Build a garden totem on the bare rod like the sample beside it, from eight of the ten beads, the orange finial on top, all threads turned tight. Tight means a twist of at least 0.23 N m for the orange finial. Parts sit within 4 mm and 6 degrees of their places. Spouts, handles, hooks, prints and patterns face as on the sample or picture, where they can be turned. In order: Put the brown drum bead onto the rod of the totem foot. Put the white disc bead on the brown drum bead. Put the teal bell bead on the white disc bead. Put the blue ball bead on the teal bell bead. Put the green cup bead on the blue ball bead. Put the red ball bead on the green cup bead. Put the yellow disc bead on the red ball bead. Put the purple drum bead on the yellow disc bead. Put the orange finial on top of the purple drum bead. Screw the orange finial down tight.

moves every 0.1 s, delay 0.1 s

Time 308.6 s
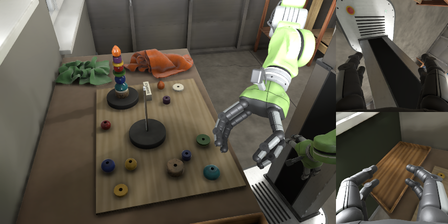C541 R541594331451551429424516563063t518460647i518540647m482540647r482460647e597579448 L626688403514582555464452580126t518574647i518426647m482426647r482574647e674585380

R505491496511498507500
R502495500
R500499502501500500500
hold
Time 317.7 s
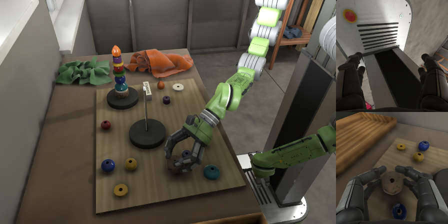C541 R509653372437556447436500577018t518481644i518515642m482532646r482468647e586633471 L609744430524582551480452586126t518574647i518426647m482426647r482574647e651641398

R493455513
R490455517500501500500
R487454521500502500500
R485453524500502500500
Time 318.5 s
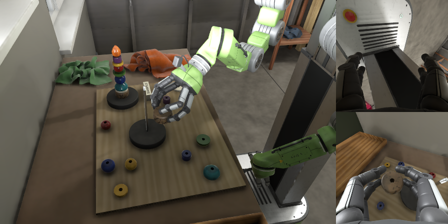C541 R498615388435556449438500579018t518481644i518515642m482532646r482468647e580622471 L609744430524582551480452586126t518574647i518426647m482426647r482574647e651641398

R483469527
R484477526
R485486527501501500500
R485492527
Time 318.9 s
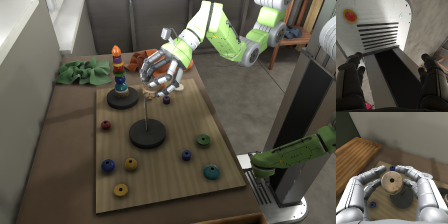C541 R492603399435556449439500579018t518481644i518515642m482532646r482468647e576617472 L609744430524582551480452586126t518574647i518426647m482426647r482574647e651641398

R487498523
R490501517
R494502510 L501500500
hold
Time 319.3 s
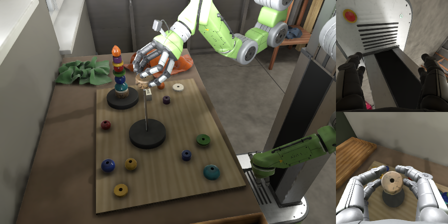C541 R485602409434557450440500580018t518481644i518515642m482532646r482468647e574616475 L609744430524582551480452586126t518574647i518426647m482426647r482574647e651641398

hold
hold
hold
hold
hold
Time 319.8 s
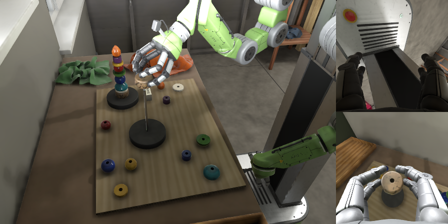C541 R485602409434557450440500580018t518481644i518515642m482532646r482468647e573616476 L609744430524582551480452586126t518574647i518426647m482426647r482574647e651641398

R501500500
R501502499
R501504498
R501504499
R501504500
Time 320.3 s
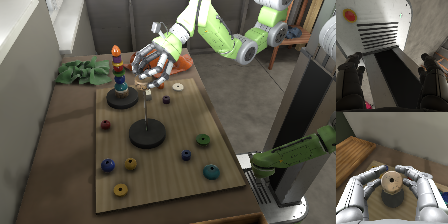C541 R485604408434557450440500580018t518481644i518515642m482532646r482468647e574617476 L609744430524582551480452586126t518574647i518426647m482426647r482574647e651641398

R501505501
R501505501
hold
hold
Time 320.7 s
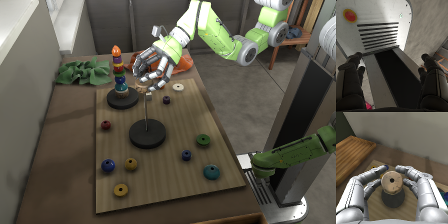C541 R485606408434557450440500580018t518481644i518515642m482532646r482468647e575618476 L609744430524582551480452586126t518574647i518426647m482426647r482574647e651641398

hold
R501511501
R501524501
R501536501
R501542500
